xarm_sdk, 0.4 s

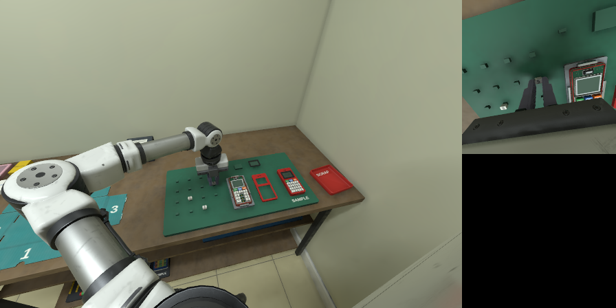R 684 -148 37, 0 0 -100, -18 -98 0, 14. Base. Camera 247 -33 569, 69 -30 -66, -40 -92 0
arm.set_servo_cartesian([684.2, -148.0, 37.0, -179.9, 0.1, -10.2])
arm.set_gripper_position(109)
base.move(0.0, 0.0, 0.0)

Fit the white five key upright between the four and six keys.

arm.set_servo_cartesian([680.9, -150.5, 52.1, -179.9, 0.0, -10.2])
arm.set_gripper_position(93)
base.move(0.0, 0.1, 0.0)
